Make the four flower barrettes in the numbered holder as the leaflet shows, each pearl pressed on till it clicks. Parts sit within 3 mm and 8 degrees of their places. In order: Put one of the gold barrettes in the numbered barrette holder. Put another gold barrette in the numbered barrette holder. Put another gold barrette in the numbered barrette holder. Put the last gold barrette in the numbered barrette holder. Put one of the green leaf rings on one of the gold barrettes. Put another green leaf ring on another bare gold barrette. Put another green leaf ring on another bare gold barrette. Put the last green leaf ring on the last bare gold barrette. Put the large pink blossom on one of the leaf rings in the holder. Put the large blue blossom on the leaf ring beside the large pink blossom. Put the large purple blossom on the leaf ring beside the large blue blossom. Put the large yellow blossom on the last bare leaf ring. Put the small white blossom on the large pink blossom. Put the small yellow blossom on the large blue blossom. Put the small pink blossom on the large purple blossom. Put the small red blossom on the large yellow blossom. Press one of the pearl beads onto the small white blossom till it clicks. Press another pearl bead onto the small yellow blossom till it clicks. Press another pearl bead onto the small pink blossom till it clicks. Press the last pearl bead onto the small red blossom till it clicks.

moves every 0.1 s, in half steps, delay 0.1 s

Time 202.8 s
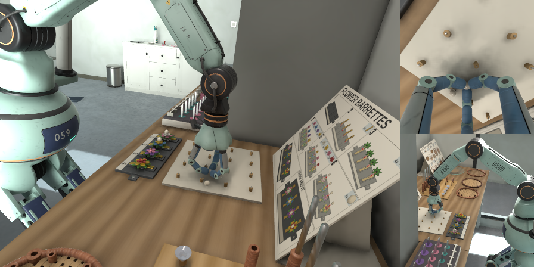C524 R512591390500600500599500511007t500489631i510506632m490505632e454466409

R467446516500484500500
R437462529499470502500
R412480542499458502500
R394492551501452502500
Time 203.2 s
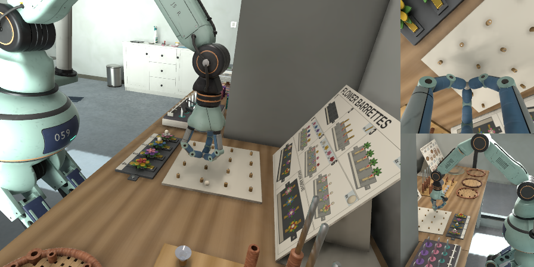C524 R505580394500600500598500522007t500489631i510506632m490505632e447455412

R387500556501448502500
R386502554500446500500
R401510547501450502500
R418518540501458502500
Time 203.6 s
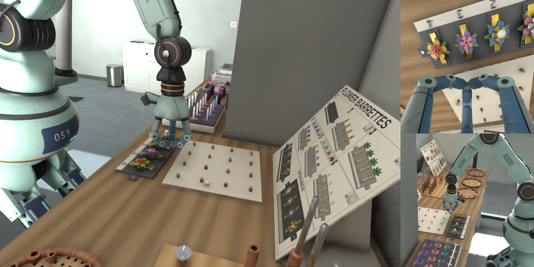C524 R481579405501600500582499557007t500489631i510506632m490505632e436442418

R447524526501476502500
R473524514
R491518505
R498510501
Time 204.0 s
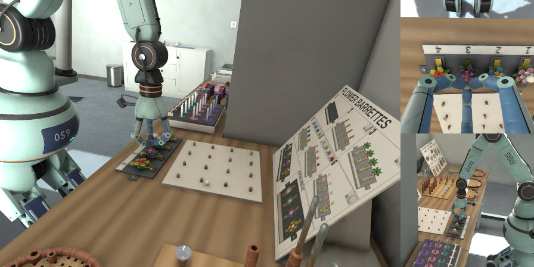C524 R468584411500600500569500573007t500489631i510506632m490505632e435441419

hold
hold
hold
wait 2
R499504502
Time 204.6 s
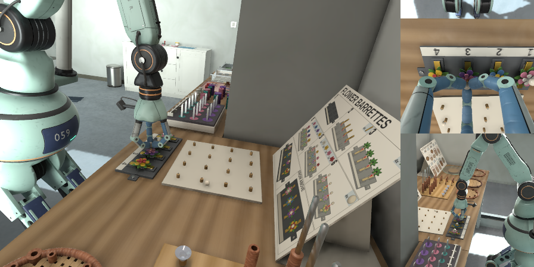C524 R468585411500600500569500572007t500489631i510506632m490505632e436442419

R499508502
R502510501
R506508498
R504506499
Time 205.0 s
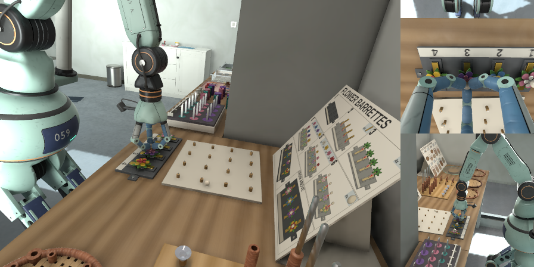C524 R468587412500600500569500572007t500489631i510506632m490505632e437443419

R500504500
R498504501
hold
R500500500
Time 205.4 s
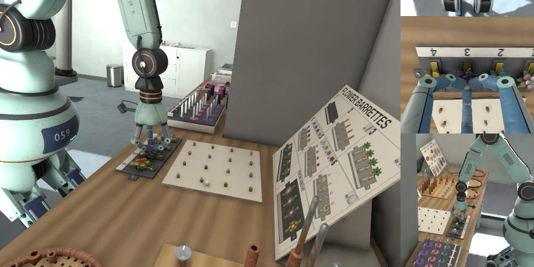C524 R468588412500600500569500572007t500489631i510506632m490505632e438443419

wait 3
R500502500
R500506500
R500508500
R500510500
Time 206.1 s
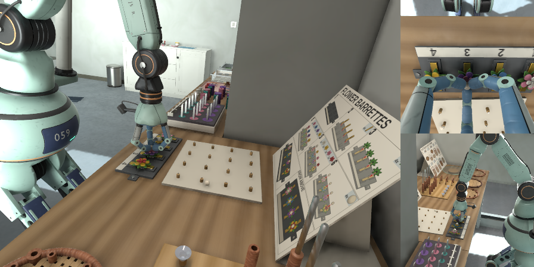C524 R469588412500600500569500572007t500489631i510506632m490505632e438444419

R500512500m520490483
R500514500
R500514500
hold
hold
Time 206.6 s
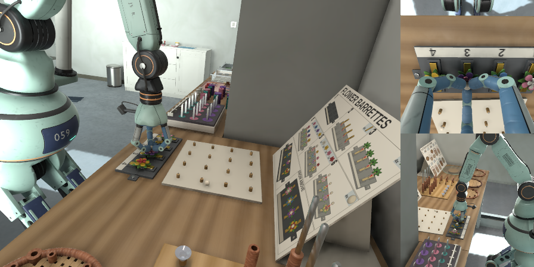C524 R469588412500600500569500572007t500489631i510506631m490505631e439444419

hold
hold
R500508500
R500502500
R500498500
R500494500
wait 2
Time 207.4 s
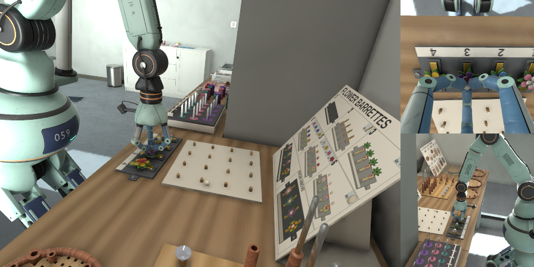C524 R469588412500600500569500572007t500489631i510506632m490505632e438444419

hold
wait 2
R500502500
R500506500
hold
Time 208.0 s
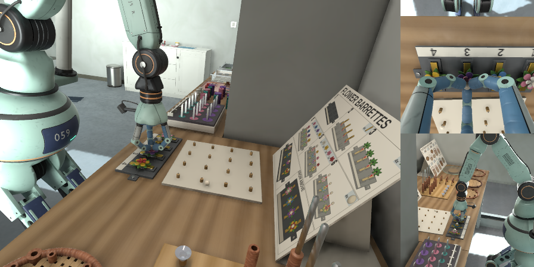C524 R469588412500600500569500572007t500489631i510506632m490505632e438444419

Rt500510492i485491487m515491487
Rt500504497i494497496m506497496
Rt500499500i501500500m499500500
Rt500497500i503502500m497502500
Rt500495500i504502500m496502500
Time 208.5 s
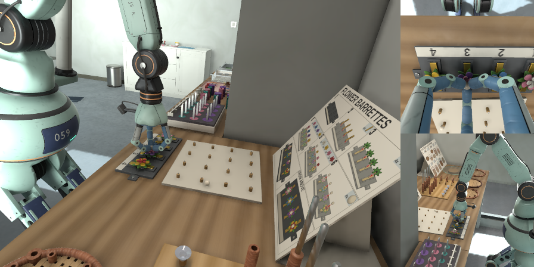C524 R469588412500600500569500572008t500488631i510506632m489506632e438444419

Rm497502500
Ri503502500
Rm498501500
Rt500499501m499501500
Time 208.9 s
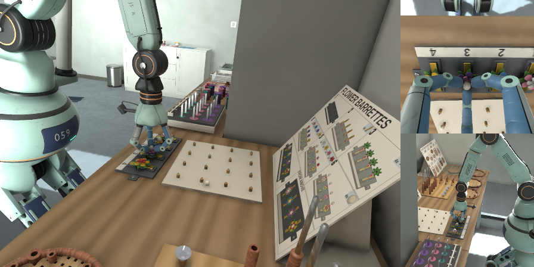C524 R469588412500600500569500572018t500483631i515509632m485508632e438444419

hold
Rt500499501i501500501
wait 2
R500488500
R501474498
R510454491500502500500
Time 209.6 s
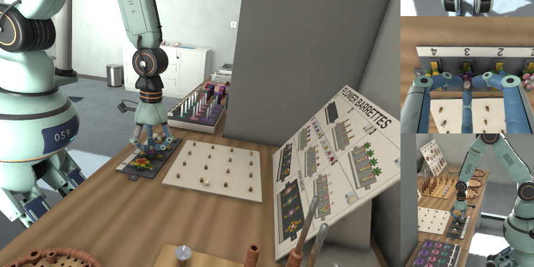C524 R469586412500600500569500572020t500482632i516509633m485509632e438443419

R525444480500506500500t500498500i501501500m498501500
R557458459500514500500
R582482439500520500500
R595496427500524500500
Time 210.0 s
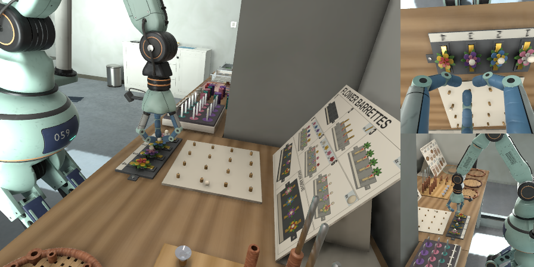C524 R477577405500600500574500567023t500480632i517510633m483509632e433439419

R597498426500524500500
R596500428500524500500
R594506429499524498500
R580518439499520498500
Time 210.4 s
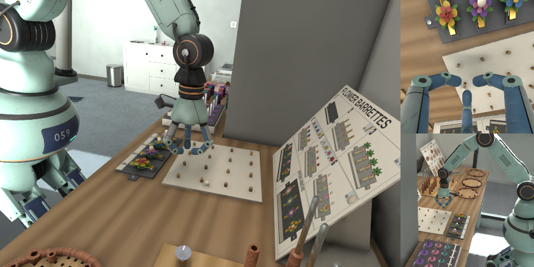C524 R498577389499600501585500552024t500480632i517510633m483510632e442449412

R563528453499516498500
R538530472
R517526487498502499500
R505518496
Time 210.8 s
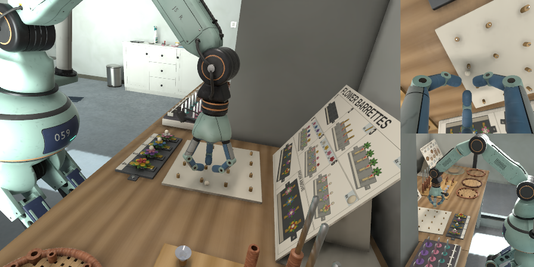C524 R510582381500600501590500544024t500480632i517510633m483510632e449461406

R502508499
hold
R500502500
hold
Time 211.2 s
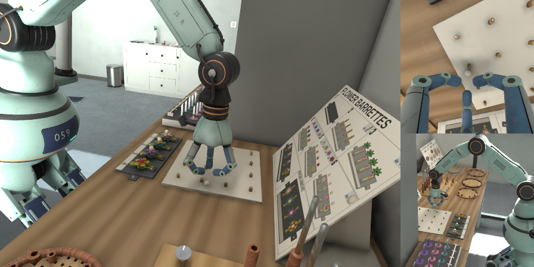C524 R510584380500600500590500544024t500480632i517510633m483510632e450463405

hold
hold
R499510502
R499522504
R499532504
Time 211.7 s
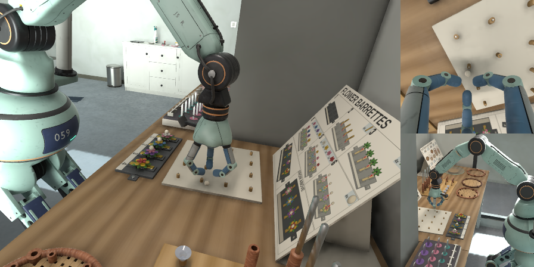C524 R510585380500600500590500544024t500480632i517510633m483510632e451464405

R501536502
R500534500
R498528501
R500514500
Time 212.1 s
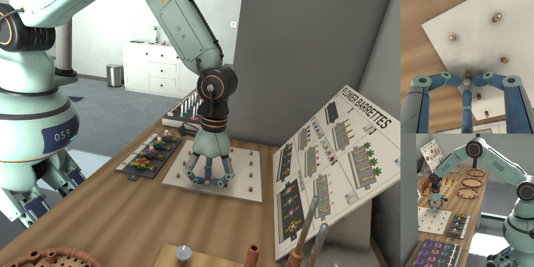C524 R510592381500600500590500544024t500480632i517510633m483510632e453468405

hold
hold
Rt500505500i495497500m504498500
hold
Rt500505500
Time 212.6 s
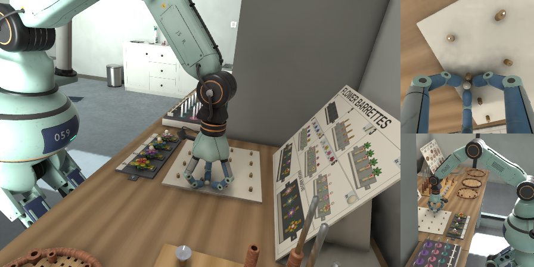C524 R510594381500600500590500544022t500481632i516509633m483509632e454469404

Rt500504500i495497499m504498500
Rt500504500i495497499m504498500
Rt500504500m504498500
Rt500502498i497498497m503498497
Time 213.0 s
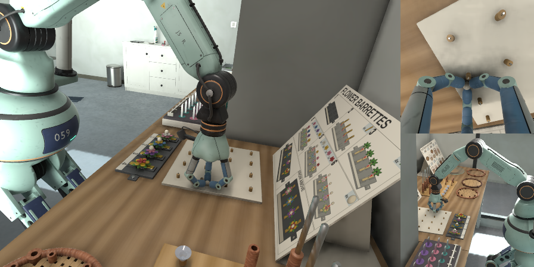C524 R510594381500600500590500544011t500487633i511506633m488507633e454469404

Rt500507494i489494491m511494491
Rt500513489i482490483m518490483
Rt500514489i481489482m519489483
Rm518489484
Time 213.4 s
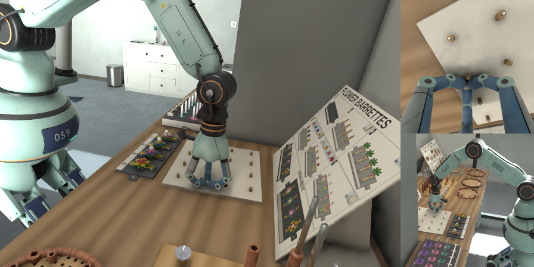C524 R510594381500600500590500544007t500488631i509505631m489506631e454469404

hold
hold
R500488500
R500470500
R498450501
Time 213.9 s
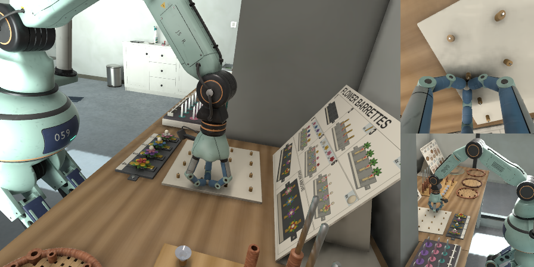C524 R510593381500600500590500544007t500488631i509505631m489506631e453469404

R490438503
R466446512500494500500
R437462520500486500500
R409478531501478502500
